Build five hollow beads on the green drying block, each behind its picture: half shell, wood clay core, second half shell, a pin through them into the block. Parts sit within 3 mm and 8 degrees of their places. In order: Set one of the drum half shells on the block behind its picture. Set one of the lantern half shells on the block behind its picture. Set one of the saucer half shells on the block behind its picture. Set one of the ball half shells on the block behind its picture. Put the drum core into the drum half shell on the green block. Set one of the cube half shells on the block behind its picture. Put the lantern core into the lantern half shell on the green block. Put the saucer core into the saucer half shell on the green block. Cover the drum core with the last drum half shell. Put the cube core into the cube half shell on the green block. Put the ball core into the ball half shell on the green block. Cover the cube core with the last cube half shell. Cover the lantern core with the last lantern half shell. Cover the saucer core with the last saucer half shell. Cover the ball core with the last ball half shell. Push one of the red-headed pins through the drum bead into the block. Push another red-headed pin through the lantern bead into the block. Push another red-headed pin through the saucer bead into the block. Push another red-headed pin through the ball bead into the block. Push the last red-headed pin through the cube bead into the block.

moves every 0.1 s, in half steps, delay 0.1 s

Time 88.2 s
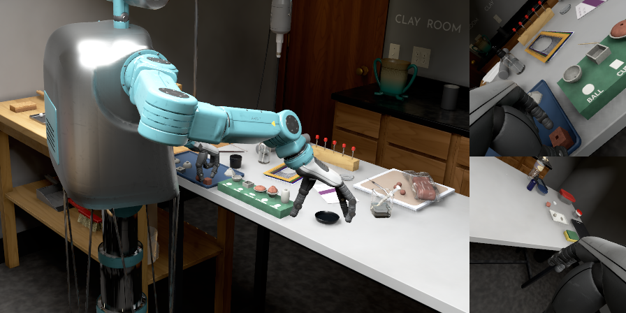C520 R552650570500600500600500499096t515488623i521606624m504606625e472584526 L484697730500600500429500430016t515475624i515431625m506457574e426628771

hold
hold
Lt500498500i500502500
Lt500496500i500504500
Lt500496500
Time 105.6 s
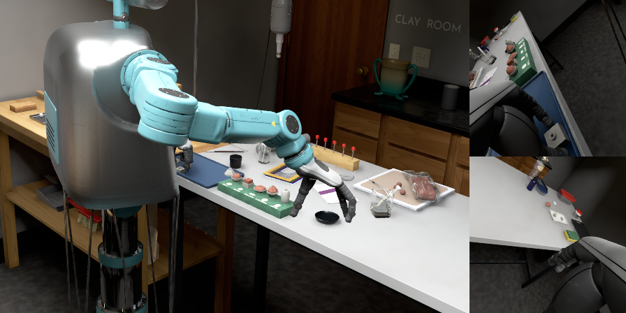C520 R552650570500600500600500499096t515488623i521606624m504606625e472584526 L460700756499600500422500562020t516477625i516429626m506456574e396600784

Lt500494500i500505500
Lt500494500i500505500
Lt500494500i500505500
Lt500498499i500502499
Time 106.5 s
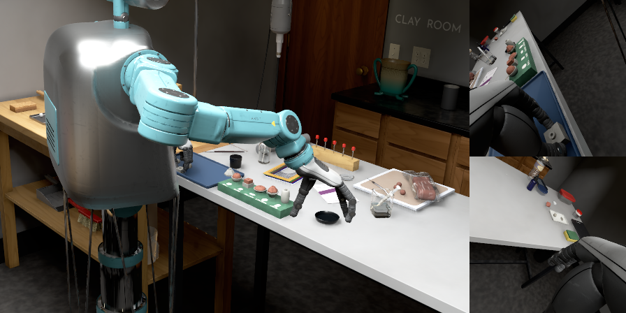C520 R552650570500600500600500499096t515488623i521606624m504606625e472584526 L460700756499600500422500562011t515471625i515434625m507456571e396599784

L503474497500498500500m500500497
L506460495499492498500
L516452488497482497500m500500498
L527452482497472497500
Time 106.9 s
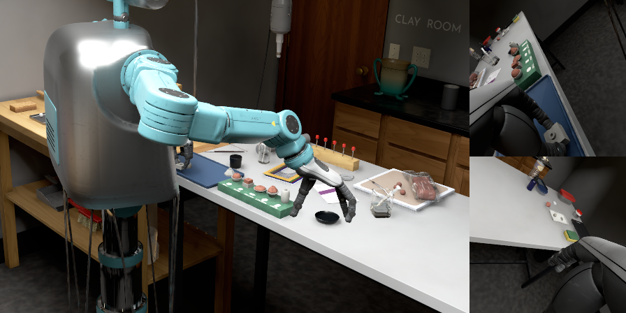C520 R552650570500600500600500499096t515488623i521606624m504606625e472584526 L461694755500600499419500559011t515471625i515434625m507456568e393596783

L536462474496468495500e492502497
L541472470496468495500
L544480468495470497500
L554484464496466495500e520534499
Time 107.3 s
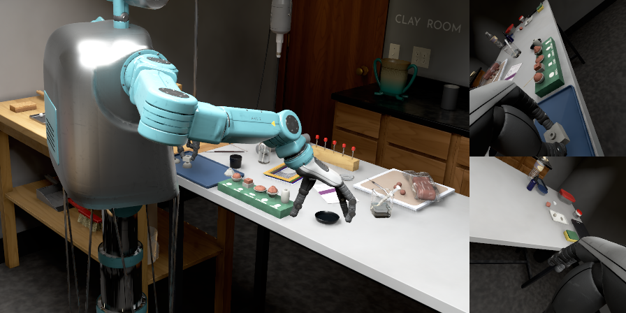C520 R552650570500600500600500499096t515488623i521606624m504606625e472584526 L469686749503600498409504540011t515471625i515434625m507456567e393597783

L561490461495462494500
L564494458495460494500
L567496458496460493500
L566498457496460493500
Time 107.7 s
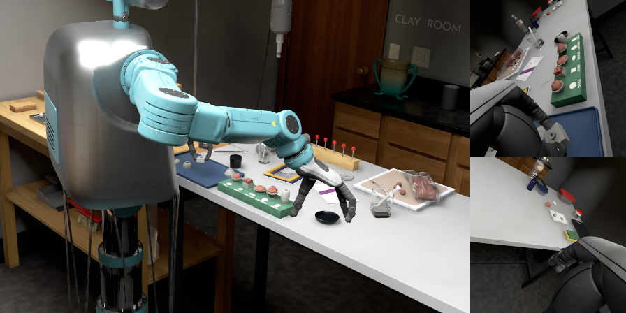C520 R552650570500600500600500499096t515488623i521606624m504606625e472584526 L482684741507600495401508515011t515471625i515434625m507456567e401608782

L563498456493460492500
L563498456493460492500
L563500456495460494500
L563502456496460495500
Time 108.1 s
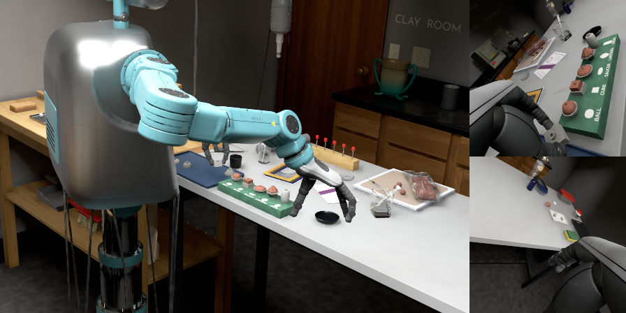C520 R552650570500600500600500499096t515488623i521606624m504606625e472584526 L495684732514599494402513486011t515471625i515434625m507456567e413622777

L562502455496462495500e573560453
L558502458496462495500e572554449
L552502463496462493500e565550444
L542504469496462493500
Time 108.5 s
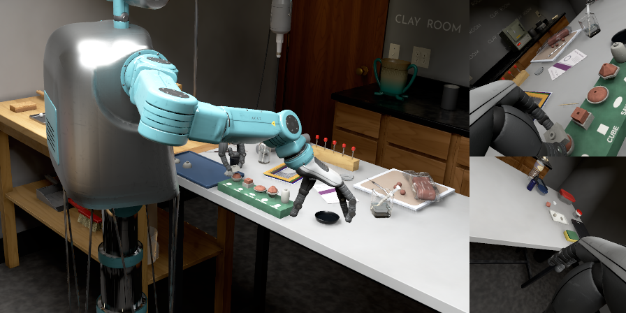C520 R552650570500600500600500499096t515488623i521606624m504606625e472584526 L508684723518598496410515459011t515471625i515434625m507456567e427634766

L534506476496462495500
L523506483496460495500
L512506490496464495500
L505504496497478497500
